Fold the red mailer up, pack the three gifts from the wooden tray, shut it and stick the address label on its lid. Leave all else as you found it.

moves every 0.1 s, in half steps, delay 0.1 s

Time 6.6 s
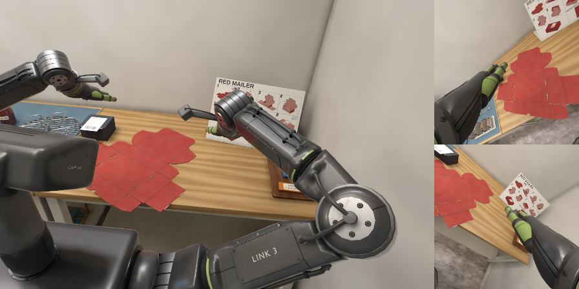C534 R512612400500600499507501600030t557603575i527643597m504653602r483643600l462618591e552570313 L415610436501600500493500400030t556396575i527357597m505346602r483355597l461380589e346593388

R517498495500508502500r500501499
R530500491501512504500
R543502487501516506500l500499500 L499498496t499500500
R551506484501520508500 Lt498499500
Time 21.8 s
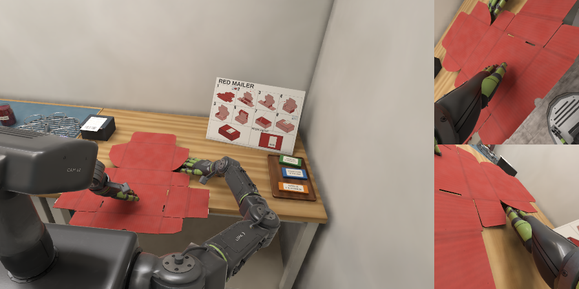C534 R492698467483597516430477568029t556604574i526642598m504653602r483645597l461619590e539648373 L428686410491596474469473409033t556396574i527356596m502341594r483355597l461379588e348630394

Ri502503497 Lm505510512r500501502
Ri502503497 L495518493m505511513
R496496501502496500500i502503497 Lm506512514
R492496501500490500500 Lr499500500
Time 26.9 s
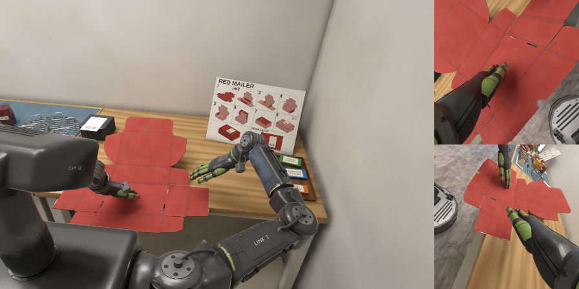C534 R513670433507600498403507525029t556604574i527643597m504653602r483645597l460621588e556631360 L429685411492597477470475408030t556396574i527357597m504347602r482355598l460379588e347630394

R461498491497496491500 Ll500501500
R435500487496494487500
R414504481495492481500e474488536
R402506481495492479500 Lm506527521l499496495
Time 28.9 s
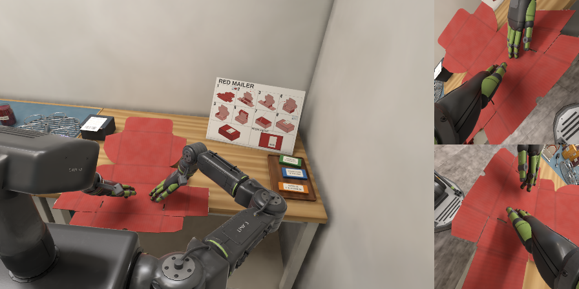C534 R479686428527596496405528517032t555604574i527643597m505658595r482645597l460621588e541635375 L427678408496599487468486406019t556396574i527357597m509369621r482355598l460379588e344627392

Rm497492510 L463494467505534497500
Rm497489513 L461494467505534497500m498490490
Rm497489512r500501500 L463494467505536495500
Rm497488513 L463496467505536495500m500496496
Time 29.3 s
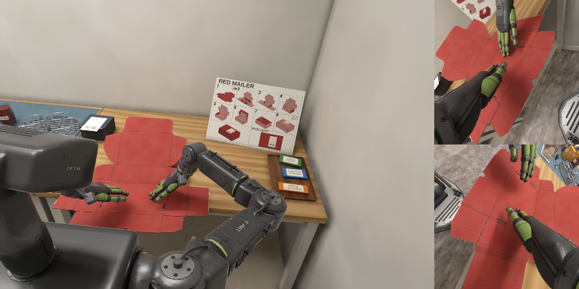C534 R478686428527596497405527517031t555604574i526643597m505656599r483644598l460621588e541635375 L419676402495600492445491417028t556396574i527357597m504349605r482355598l461379588e332626384

Rm497487513 L463496467505536497500
Rm498487513r500501499 L467498470503534494500
Rm498491508r500502498 L472504473503534492500
Rm498487511 L482514477505534493500
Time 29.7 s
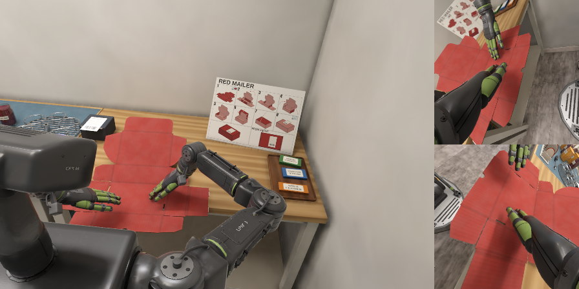C534 R478686428526596497405526517029t555604574i526643597m504654602r482646597l460621588e541635375 L412676395498600497425497434030t556396574i527357597m504346602r482355598l461379588e319625371

Rm498491507l500499500 L489522480506534491500
Rm498489509 L494528477504534487500
Rm498491508 L495530471504532487500
Rm498487512l499504495 L494530462504532487500
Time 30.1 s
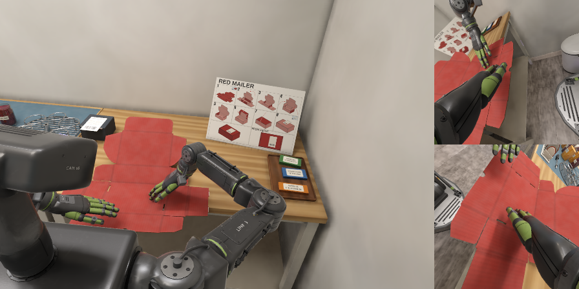C534 R478686428527596497405527517031t555604574i526643597m504656597r482646597l461618591e541635375 L410681390506600501410506456030t556396574i527357597m504346602r482355598l461379588e312627361

Rm498489512 L495530459505532485500
Rm499489513 L495530457505532485500
Rm499489513 L498532453506530487500
Rm499488514 L505538456504522490500
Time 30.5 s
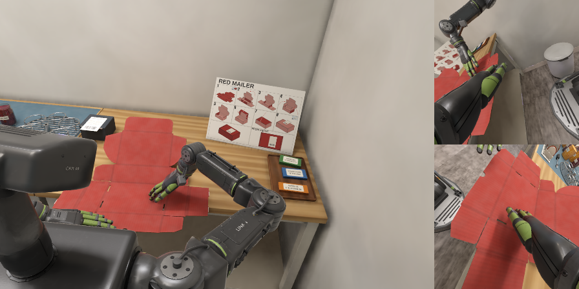C534 R478686428527596496405528517031t555604574i526643597m504656597r482646597l460620588e541635375 L409688380517599503404517479030t556396574i527357597m504346602r482355598l461379588e308629352

Rm499487514 L513546460503514492500
Rm499487515 L520554467501506494500
Rm499485516 L525558474501498496500
L527564484500494498500
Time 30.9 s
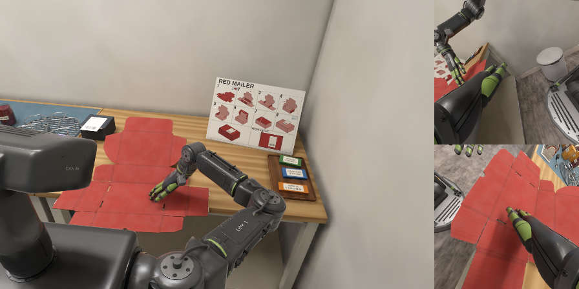C534 R478686428527596497405527517031t555604574i526643597m504656598r482646597l460621588e541635375 L412699372522597503403522488030t556396574i527357597m504346602r482355598l461379588e308633351

Rm499487514 L525570494500494498500
Rm499486514 L520568503500496498500
Rm499486515 L512560510500498498500
L506542525
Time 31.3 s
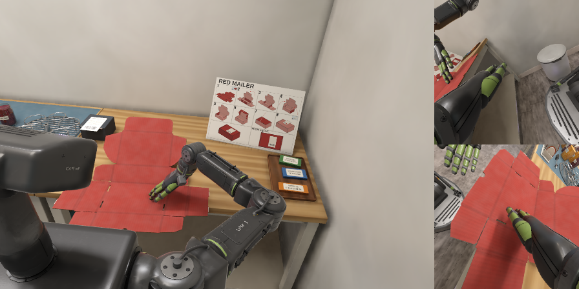C534 R478686428527596497405527517030t555604574i526643597m504656599r482646597l460621588e541635375 L417714371523597504404524484030t556396574i527357597m504346602r482355598l461379588e313644354

Rm499485515 L501526541
Rm500483517 L501510553e513482541
L501500555e513474543
Rm500483517 L499496544e512474535
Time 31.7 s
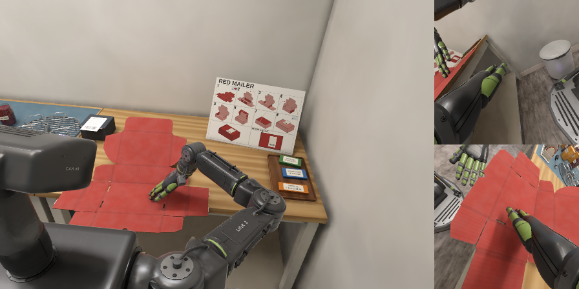C534 R478686428527596497405527517030t555604574i526643597m504655599r482646597l460621588e541635375 L418718380524597504404524484030t556396574i527357597m504346602r482355598l461379588e316646360

Rm499482517 L499496530e508480524
Rm499482517 L499498516e502490511
Le500498502
Rm499482517 Ll500501500
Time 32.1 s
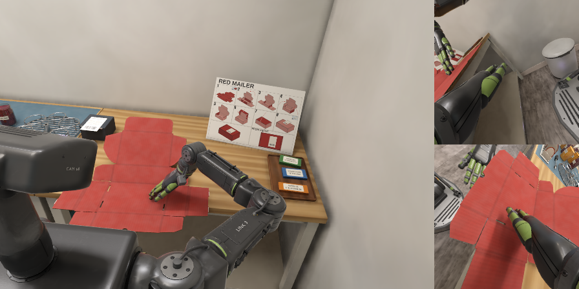C534 R478686428526596497405527517030t555604574i526643597m505655600r482646597l460621588e541635375 L418718385524597504404524484030t556396574i527357597m504346602r482355598l461379588e318642366

Rm499481517
L502496500500498500500
Rm499481518 L502488498l499496495
L501478496500496500500
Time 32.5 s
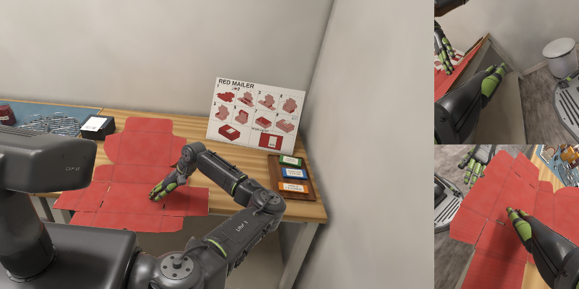C534 R477686428526596497405526517030t555604574i526643597m505654601r482646597l460621588e541635375 L418717385524597504404524483030t556396574i527357597m504346602r482355598l461382591e318642365

Rm499481517 L499462494500494502500
L502450490497492504500
L504442490499488504500
Rm499481517 L505438493499486504500
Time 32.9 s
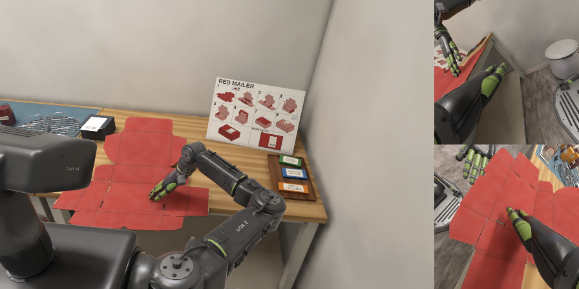C534 R477686428526596497405526517029t555604574i526643597m504654601r482646597l460621588e541635375 L418709383522597505405523478030t556396574i527357597m504346602r482355598l461379588e315641361

L504436499499484508500
Rm500480517 L507438507496482513500l499497496
L511446520493478517500e518488538
Rm502480518 L515452531492476521500l498496494
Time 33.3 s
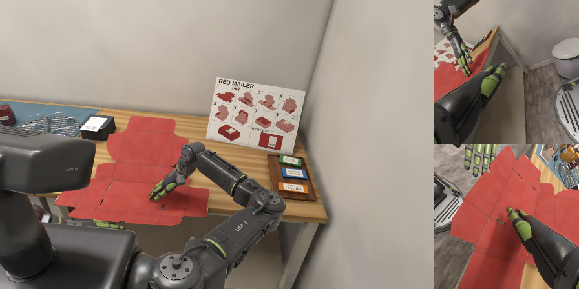C534 R477686428526596497405527517029t555604574i526643597m502654601r482646597l460621588e541635375 L418696383514599505408515465030t556396574i527357597m504346602r482355598l462380589e314640360

L519454530490476523500l497496493
L521454522488476522500l497496493
Rm505480518 L518450511486476524500l497496493
Rm505480518 L516448503486476524500l498496492
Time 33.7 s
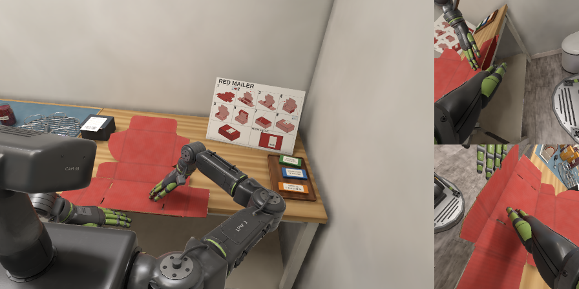C534 R477686428526596497405527518029t555604574i526643597m501654601r482646597l460621588e541635375 L421687387498600498415497448030t556396574i527357597m504346602r482355598l461380589e322638372

Rm505480518 L515450507488476522500l497495491
Rm505479518 L516456515488476522500l497496491
Rm506479519 L517462529486478520500l497497494
L518468540487480516500l497496494
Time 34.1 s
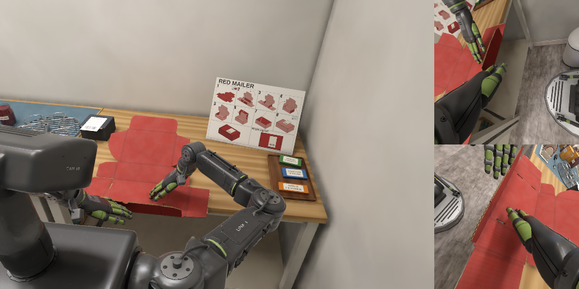C534 R477686428526596497405526518029t555604574i526643597m502654601r482646597l460621588e541635375 L423677388484597485427478435030t556396574i527357597m504346602r482355598l461378584e335632386

Rm506479519l500499500 L514476537490484510500l497497496
Rm506478519 L509484528495490507500r500502502
Rm506479519 L503484509495494507500r499502502l498498498
Rl499504495 L496480489495496507500r498501500e509478508
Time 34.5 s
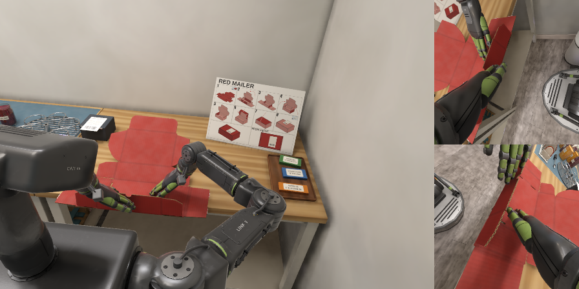C534 R478686429526596497405526518030t555604574i526643597m503654601r482646597l461618591e541635375 L425673393478595476436467430030t556396574i527357597m504346602r484357600l460377581e343628391

Rm506478519 L494468475493498507500r499497496l499499500e511470506
Rm506479518e486492512 L495456471492494509500r497495494l501501503e513466508
Rm506477519 L502448486495488503500r497496495
Rm506478518 L511456506500484500500r497496495l501501503
